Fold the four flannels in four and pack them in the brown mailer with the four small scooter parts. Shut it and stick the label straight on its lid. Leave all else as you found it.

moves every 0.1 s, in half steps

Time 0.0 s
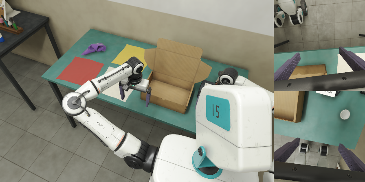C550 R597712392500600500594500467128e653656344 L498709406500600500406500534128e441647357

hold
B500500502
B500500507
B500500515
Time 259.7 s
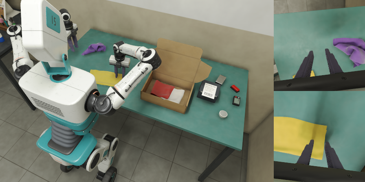C550 R470746486494600500598506482037e517654429 L385724536500600500533500594039e321666498

hold
R502512500
R504522499502498500500
R504524499
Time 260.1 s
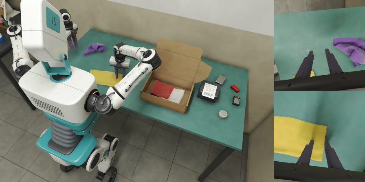C550 R470749486494600501598506483037e517655429 L385724536500600500533500594039e321666498

R502518499500498500500
R500516498
R500514500
R500510500
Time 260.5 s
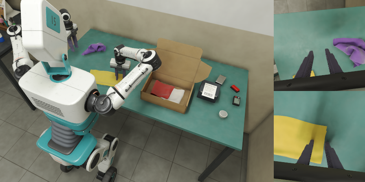C550 R471752486494600501598506484037e517657430 L385724536500600500533500594039e321666498

R500506500
hold
R500502500
R500502500500500500495
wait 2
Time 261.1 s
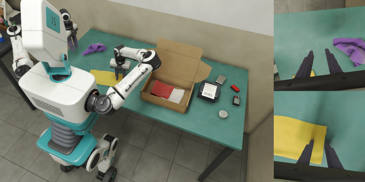C550 R471753486495600501598505483032e517657430 L385724536500600500534500594039e321666498

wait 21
R500502500500500500497
R500502500500500500509
R500502500500500500490
hold
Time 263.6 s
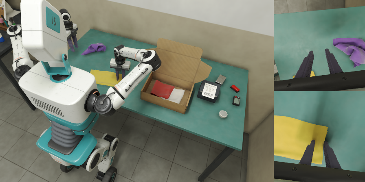C550 R471753486495600501598505484029e517657430 L385724536500600500533500594039e321666498

hold
R500502500500500500503
hold
hold
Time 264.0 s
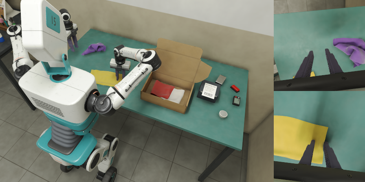C550 R470753486495600501598505484031e517657430 L385724536500600500533500594039e321666498

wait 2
R500502500500500500494
R498502500
R496502501500500502490
hold
R496502501500500502494
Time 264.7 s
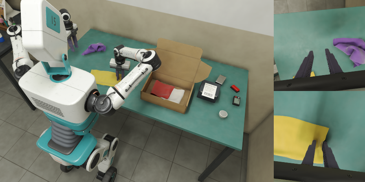C550 R470753486494600501598506484022e517657430 L385724536500600500533500594039e321666498

R494502501
R496502501500500500495
R495502503
R495502503500500500496
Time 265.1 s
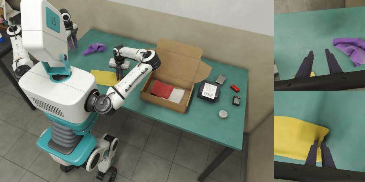C550 R469752486494600501598507484012e517657431 L385724536500600500533500594039e321666498

R494502501
R496502501500500500497
R496502501
R496502501
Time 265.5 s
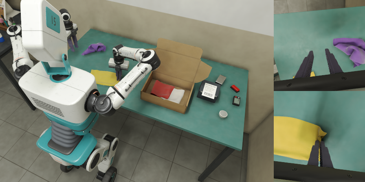C550 R468752486493600501598507484005e516657431 L385724536500600500533500594039e321666498

R496502501
R496502501
R498502501502500500490
hold
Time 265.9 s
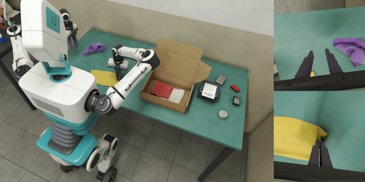C550 R467752486493600501598507484003e516657432 L385724536500600500533500594039e321666498

hold
hold
hold
R498490501499502498500
R498476501
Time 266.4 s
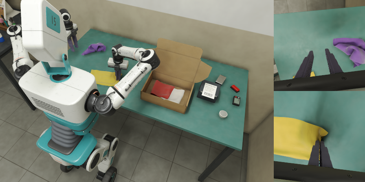C550 R466751486494600501598506483003e516657432 L385724536500600500533500594039e321666498

R496468501e490476498
R494466501500502498500e488474497
R493464502499502496500
R492462500
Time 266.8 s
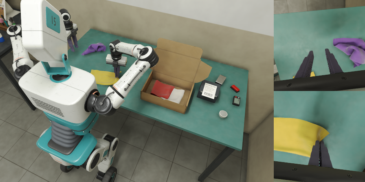C550 R465743486496600500598504482003e513652431 L385724536500600500533500594039e321666498

R491458502500502498500
R490460500500504498500
R492474500
hold
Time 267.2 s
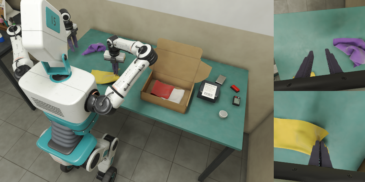C550 R463736486497600501598503480003e512648431 L385724536500600500533500594039e321666498

hold
hold
hold
R489478502500502500500
R479456501500504498500
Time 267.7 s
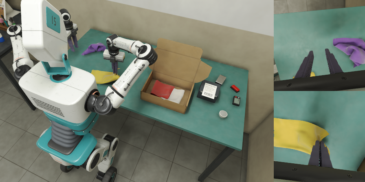C550 R462733487497600501598503479003e511648431 L385724536500600500534500594039e321666498

R475446502499504498500
R475446502499504498500e475470500
R475444500
R476444498500504498500
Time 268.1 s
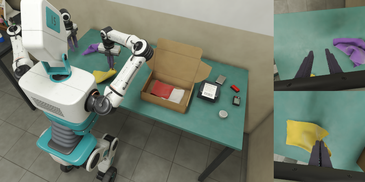C550 R457721487499600501597501477003e506641431 L385724536500600500533500594039e321666498

R477444501
R481444502498504500500
R486446499498504500500
R490446498500504498500e481474491
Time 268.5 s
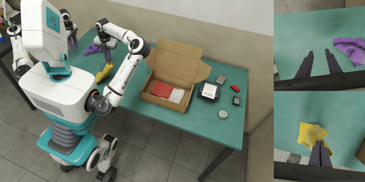C550 R453709487500600500597500474003e502637430 L385724536500600500533500594039e321666498

R495444497500504498500e484474488
R499444496500506500500e489480487
R503444497e491482487
R505442495500504500500
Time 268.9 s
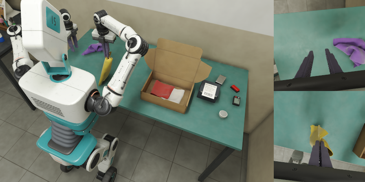C550 R453696486500600500596500471003e500632427 L385724536500600500534500594039e321666498

R505444495498506500500
R505450495498506500500
R507456498500504500500
R507460496500504500500
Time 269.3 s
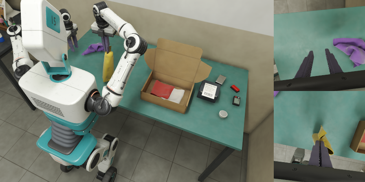C550 R454686485500600500595500467003e498629425 L385724536500600500533500594039e321666498

R512466495500504500500
R515472495
R524476495500502500500
R528476494500504500500e506490483
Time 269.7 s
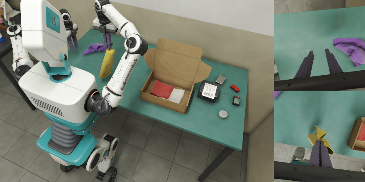C550 R458679484500600500594500466003e499628423 L385724536500600500533500594039e321666498

R535476492
R542478489500502498500
R548480489500504498500
R552480488
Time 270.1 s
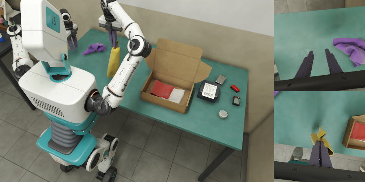C550 R467675481500600500593500463003e502627419 L385724536500600500533500594039e321666498

R557482487498502500500
R559484487498502500500
R565488487500504500500e524504475
R569492486e525504471
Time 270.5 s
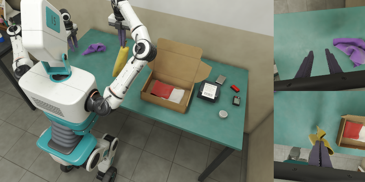C550 R481671479500600500592500461003e508628414 L385724536500600500533500594039e321666498

R572494484
R569496486499502498500
R544498490
R513500497500502500500
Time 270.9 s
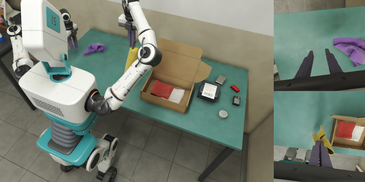C550 R493671476500600500592500460003e513631409 L385724536500600500533500594039e321666498

R500500500
hold
hold
hold
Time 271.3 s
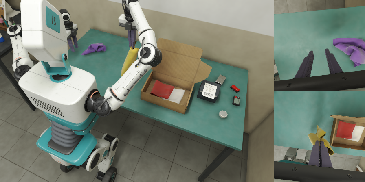C550 R493671476500600500592500460003e514631409 L385724536500600500533500594039e321666498

hold
hold
hold
hold
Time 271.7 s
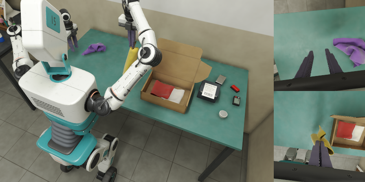C550 R493671476500600500592500460003e513631409 L385724536500600500533500594039e321666498

hold
hold
hold
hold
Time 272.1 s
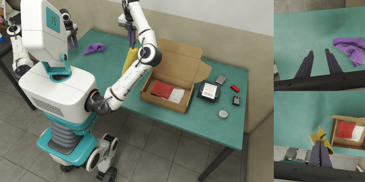C550 R493671476500600500592500460003e513631409 L385724536500600500534500594039e321666498

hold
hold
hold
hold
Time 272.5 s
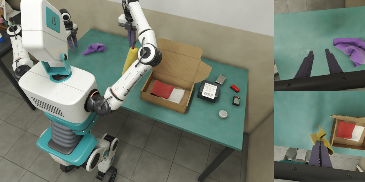C550 R493671476500600500592500460003e513631409 L385724536500600500534500594039e321666498

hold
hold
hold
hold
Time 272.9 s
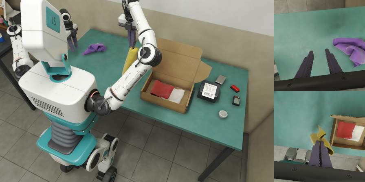C550 R493671476500600500592500460003e513631409 L385724536500600500533500594039e321666498

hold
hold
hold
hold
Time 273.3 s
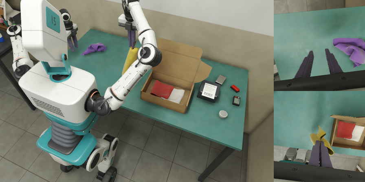C550 R493671476500600500592500460003e513631409 L385724536500600500533500594039e321666498

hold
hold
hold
R520498494
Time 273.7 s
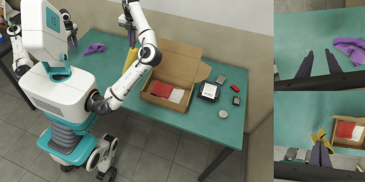C550 R493671476500600500592500460003e513631409 L385724536500600500533500594039e321666498

R542496489
R551496485
R549498485
R547498484e513504480
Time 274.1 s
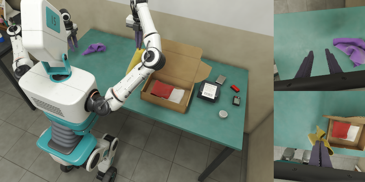C550 R504670473500600500592500460003e517633406 L385724536500600500534500594039e321666498

R547500484e511504480
R547500484
R549504483
R550506481
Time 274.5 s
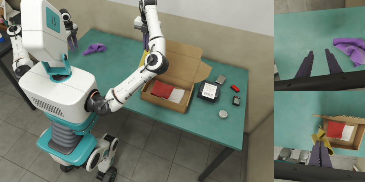C550 R514671469500600500592500460003e520635402 L385724536500600500533500594039e321666498

R550508481
R549510483
R545512482
R541514483
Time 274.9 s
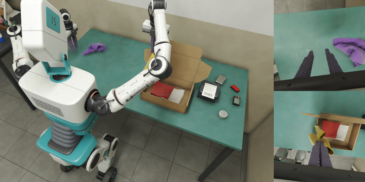C550 R524673465500600500592500460003e524638398 L385724536500600500533500594039e321666498

R536516486e510508484
R531516489
R527516490
R525522491
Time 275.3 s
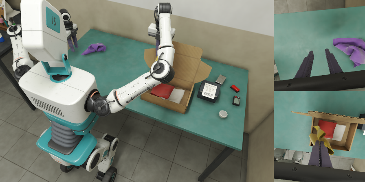C550 R531677463500600500592500460003e527640395 L385724536500600500533500594039e321666498

R523524491500502498500
R518526492
R518528494500502500500
R518528494
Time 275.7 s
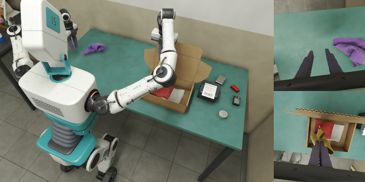C550 R536683461500600500591500459003e529644392 L385724536500600500533500594039e321666498

R518526492
R518522492
R518520492
R518518492
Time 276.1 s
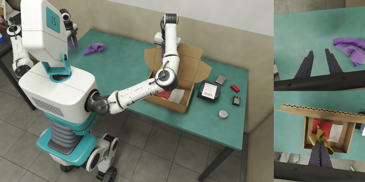C550 R540687460500600500591500459003e532647390 L385724536500600500533500594039e321666498

R521516491
R521514491
R521512491500502500500
R523512491500504500500
